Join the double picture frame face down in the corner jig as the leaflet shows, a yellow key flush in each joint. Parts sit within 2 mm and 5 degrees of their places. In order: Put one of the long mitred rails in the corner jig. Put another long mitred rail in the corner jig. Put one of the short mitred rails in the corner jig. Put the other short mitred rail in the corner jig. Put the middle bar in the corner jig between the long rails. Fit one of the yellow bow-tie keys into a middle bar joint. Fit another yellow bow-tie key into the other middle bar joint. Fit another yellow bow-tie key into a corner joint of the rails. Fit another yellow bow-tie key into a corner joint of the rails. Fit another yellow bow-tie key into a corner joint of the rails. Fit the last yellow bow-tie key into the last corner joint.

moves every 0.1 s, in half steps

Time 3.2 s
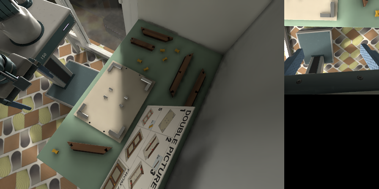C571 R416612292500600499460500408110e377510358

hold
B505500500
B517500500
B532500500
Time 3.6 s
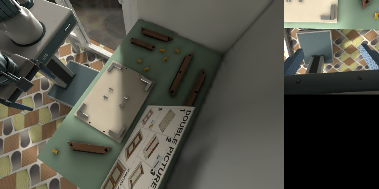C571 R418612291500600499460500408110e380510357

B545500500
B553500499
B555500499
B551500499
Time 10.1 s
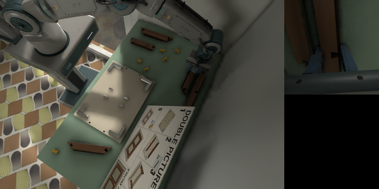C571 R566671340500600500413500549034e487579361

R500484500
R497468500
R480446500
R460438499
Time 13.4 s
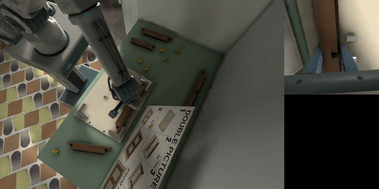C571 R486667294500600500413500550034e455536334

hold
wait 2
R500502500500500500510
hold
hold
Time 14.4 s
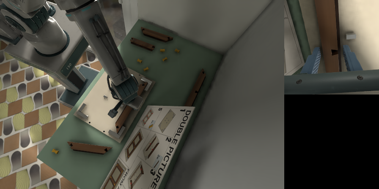C571 R486665294500600500413500550044e454535335

R536460518
R572470531
R605486543
R626498548
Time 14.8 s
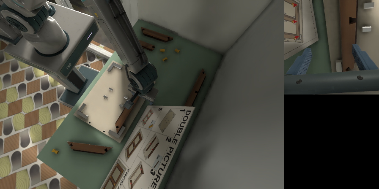C571 R504659301500600500413500550079e458535342

R631500546
R629500542
R628500535
R627500528
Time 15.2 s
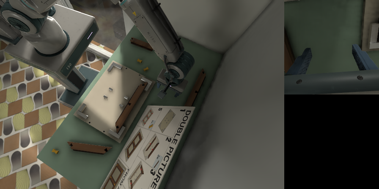C571 R533659309499600500413499550079e471548348

R624500522
R616500516
R606500509
R581506503
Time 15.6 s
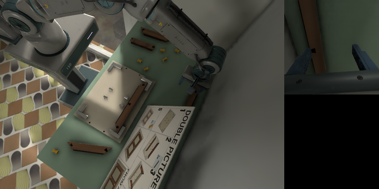C571 R557659313499600500413499550079e481567348

R547516500
R521516499
hold
hold
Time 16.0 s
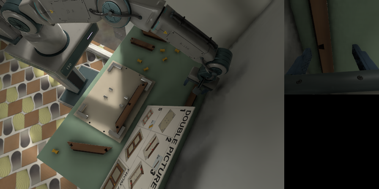C571 R561662313500600500413500550079e484577346

hold
hold
R503516497499500499500
R503530497
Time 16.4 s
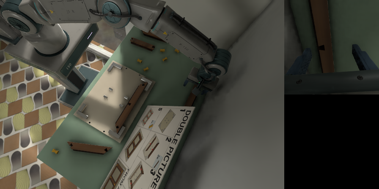C571 R562664313500600500413500550079e484578346

R501536496
R500534497
R500526500
R500516500
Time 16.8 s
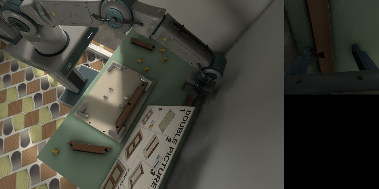C571 R562670312500600500413500550079e485582345

hold
hold
R500500500500500500460
R500500500500500500460
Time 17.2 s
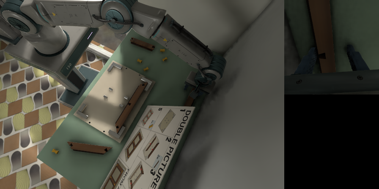C571 R562671312500600499413501550058e485583345

R500500500500500500460
R500498500500500500462
hold
hold
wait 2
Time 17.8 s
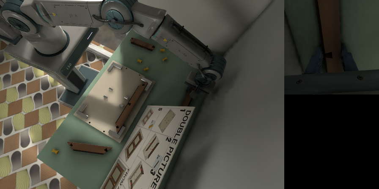C571 R562671312500600500413500550034e485583345

R500482500
R497464503
R480446514
R457440527
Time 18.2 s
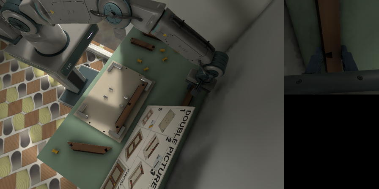C571 R561666313500600500413501550034e484576347

R430456545
R406484555
R388498560
R377500557
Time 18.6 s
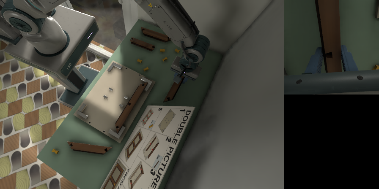C571 R542659324501600499413501550034e475551357

R370500550
R369500540
R371500527
R372500517
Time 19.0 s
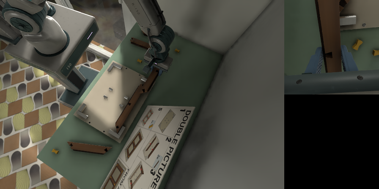C571 R514658334501600499413501550034e461534362

R374500505
R377500493
R377500482
R380500471
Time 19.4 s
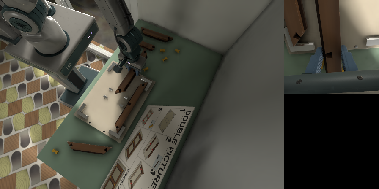C571 R490658334501600499413501550034e449524359

R382500458
R384500448
R389500443
R399500439
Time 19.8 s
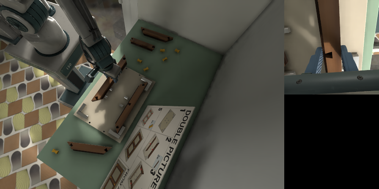C571 R462658323501600500413501550034e438518348

R425506448
R457516467
R482518484
R494514494
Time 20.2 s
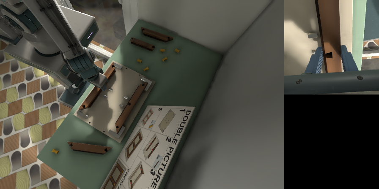C571 R450661315500600500413500550034e434519340

R499506499
R500502500
hold
hold
R500500500
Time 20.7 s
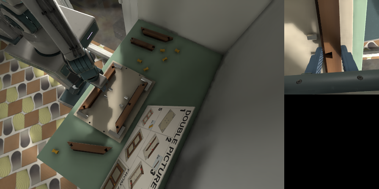C571 R450662315500600500414500550034e435520339

R499508499500498500500
R500516497
R500518497
R500516497
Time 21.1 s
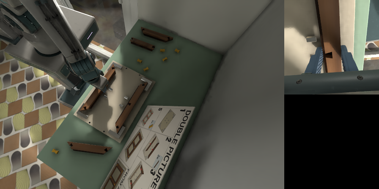C571 R450665315500600500413500549034e437521336

R500514500
R500512500
R500508500501498499500
hold
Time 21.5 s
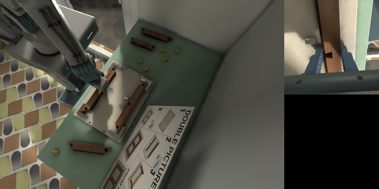C571 R450667315500600500413500549034e437523333

hold
R499502501499500501510
hold
hold
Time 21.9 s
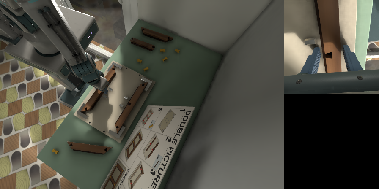C571 R450667315500600499413501549044e437523333

hold
R500498500
R500486500
R500472497500502500511
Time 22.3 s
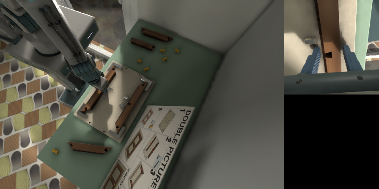C571 R450666315500600499413500549044e437522334

R499462482500510500500
R498460460500518500500
R497474428500534500500
R496490401500550500500e501514463
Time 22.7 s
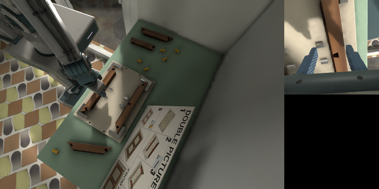C571 R449659306500600499421501561055e434519338

R497500384500558500500e509526449
R495500380500560500500e518532449
R495500380500560500500e524536452
R495500377500560500500e526542450
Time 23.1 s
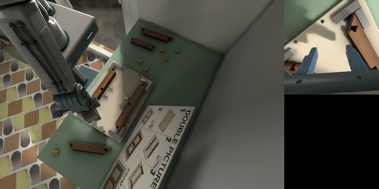C571 R448659281500600500455500590055e437526327

R495500377500560500500
R495500380499560499500
R495502391499554499500
R496502409500546500500
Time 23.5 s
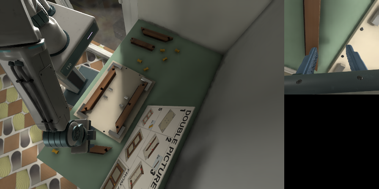C571 R447659258500600500494500600055e442536316

R497510439499530501500
R498516469497516500500
R500512489
hold
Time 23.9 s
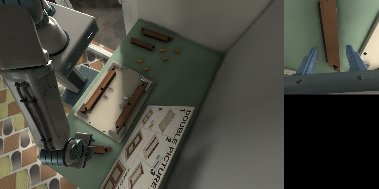C571 R446661246500600499513501599055e444542311

R500500500500500500500
hold
R500500500
R500502500
R500516500
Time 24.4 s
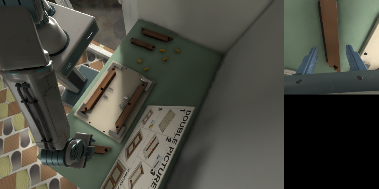C571 R446662246500600499514501599055e444542311

R499530499500498500500
R497536497
R499532499
R500524500
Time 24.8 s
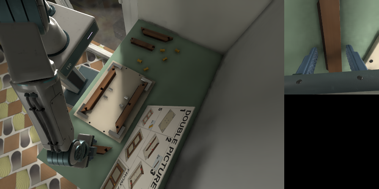C571 R446669246500600499513501599055e445546308

R500516500
hold
hold
R500500500500500500460
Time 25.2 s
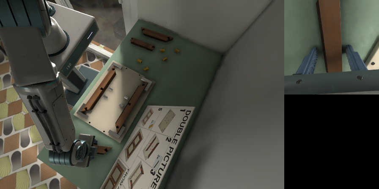C571 R446670246500600499513501599052e445547307

R500500500500500500460
R500500500500500500463
hold
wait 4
R499484501
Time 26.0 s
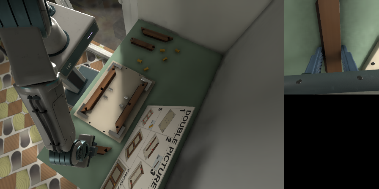C571 R445670246500600500513501599033e445547307

R499468501
R500448506500492500500
R501438510500478500500
R501452518500458500500
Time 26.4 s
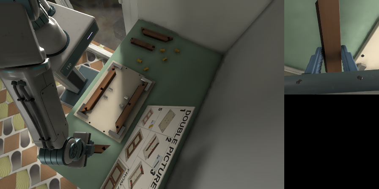C571 R446659247500600499501501600033e443541311

R501480527500440500500
R502496531500428500500
R502498534500422500500
R502498537500420500500
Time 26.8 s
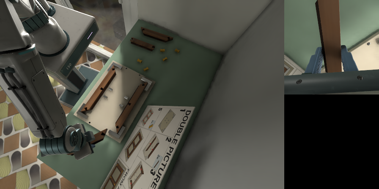C571 R446658254500600499448501586033e438535314

R504500535500420500500
R502500534501420501500
R501498535501422501500
R501498535500422500500
